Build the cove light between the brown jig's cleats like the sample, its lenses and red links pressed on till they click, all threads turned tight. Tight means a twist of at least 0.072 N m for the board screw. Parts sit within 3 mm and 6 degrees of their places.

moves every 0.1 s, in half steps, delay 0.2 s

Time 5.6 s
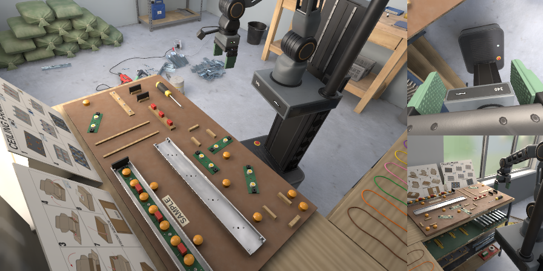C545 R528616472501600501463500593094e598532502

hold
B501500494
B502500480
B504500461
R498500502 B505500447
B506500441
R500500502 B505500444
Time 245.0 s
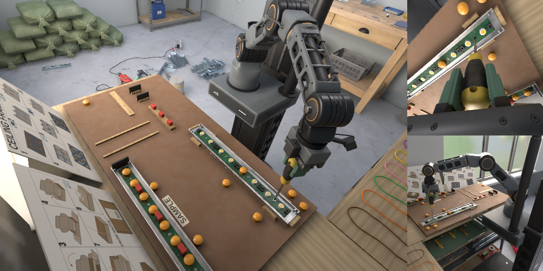C545 R567624348500600501520501402031e561558430

R498506498500610500500
R498506498500610498500
R498506500500610498500
R498506500500610500500
R498506500500612500500
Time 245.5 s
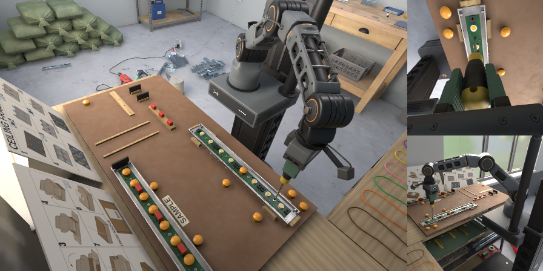C545 R566625347500600501420500440031e561559430

R498506498500610500500
R498506500500610500500
R498506500500610500500
R498506500500610500500
R498506500500610500500
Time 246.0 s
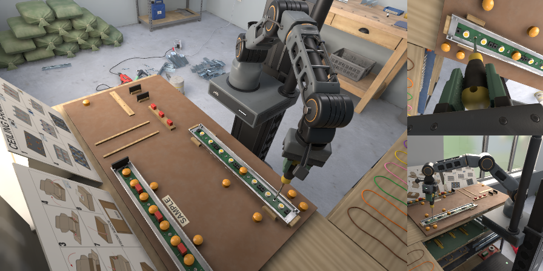C545 R566625347500600500408500538031e561559430

R498506502500610500500
R498506502500610500500
R500506502500610500500
R500506502500602500500
R500506500500564500500
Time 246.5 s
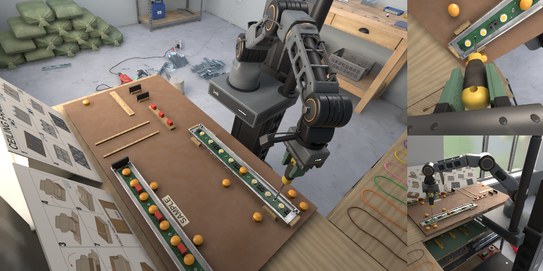C545 R566625348500600501486499599031e561559430

R500506500500524500500
hold
hold
R500494500500468500500
R500486498500432500500
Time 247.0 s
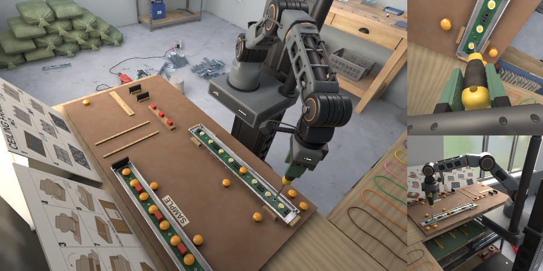C545 R566625348500600501524499597031e561558430

R500486498500404500500
R500494500500390500500
R500500498500384500500
R500500498500382500500
R502500498500382500500
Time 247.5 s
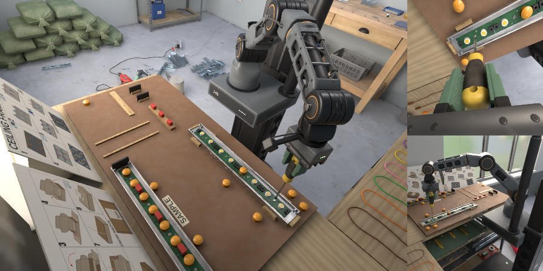C545 R566623347500600501460499591031e561558430

R502500500500382500500
R502500500500380500500
R502500500500382500500
R502502502500382500500
R502502502500382500500
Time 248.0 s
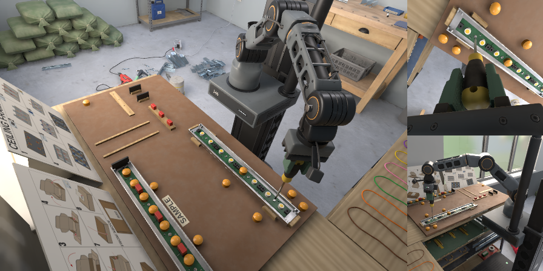C545 R566623347500600501400500492031e561559430

R500500502500382500500
R500500502500382500500
R500500502500380500500
R500500502498380500500
R500500502498382500500
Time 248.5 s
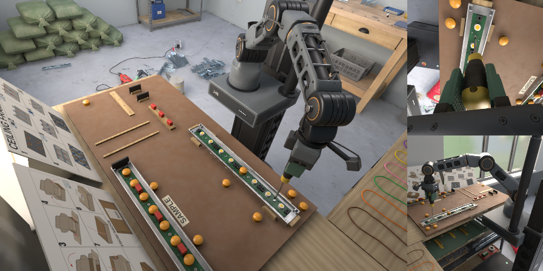C545 R567623347500600501463501407031e561559430

R500498502500382500500
R500498502500382500500
R498502502500382500500
R498508502500380500500
R498512502500398500500
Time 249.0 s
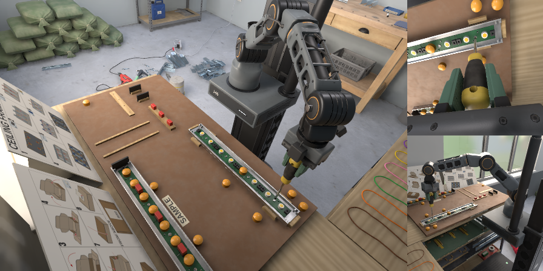C545 R567623348500600501568501426031e561558431

R500510500500480500500
R500506500500568500500
R500506498500608500500
R500506498500616500500
R500506498502616500500
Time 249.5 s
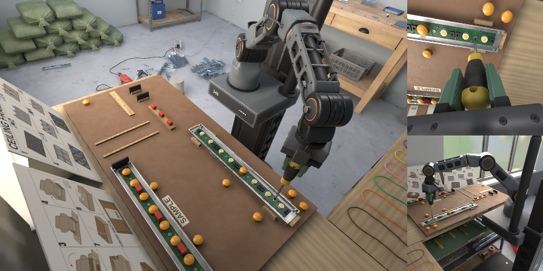C545 R566625348500600501580500440031e561558431

R500506498502616500500
R500506498500618500500
R500506500500618500500
R500506498500618500500
R498506498502618500500
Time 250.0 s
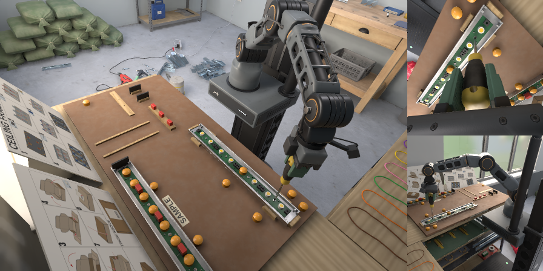C545 R567625348500600500485500401031e561559430

R498506498502618500500
R498506500500616500500
R498506500500616500500
R498506500500618500500
R498506500500618500500
